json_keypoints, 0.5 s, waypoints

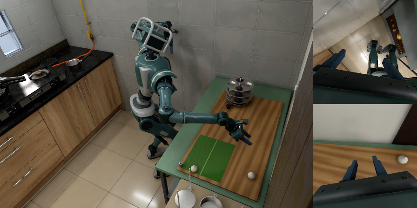R 360 -730 131, 63 -32 -71, -45 -89 0, 45. L 251 299 266, 0 0 -100, 0 -100 0, 110. Base. Camera -265 -1489 1143, 15 78 -61, 95 -27 -12
{"right": {"points": [284.1, -691.8, 215.9, 374.4, -700.7, 131.0, 345.1, -758.6, 130.7]}, "left": {"points": [250.8, 299.1, 386.5, 250.9, 234.0, 266.5, 250.8, 364.0, 266.4]}, "base": [0.0, 0.0, 0.000]}

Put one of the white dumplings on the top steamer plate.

{"right": {"points": [232.4, -815.9, 165.1, 318.4, -846.5, 80.6, 276.3, -895.9, 80.5]}, "left": {"points": [250.8, 299.0, 386.5, 250.9, 233.9, 266.6, 250.8, 363.9, 266.5]}, "base": [-0.2, -0.1, 0.000]}
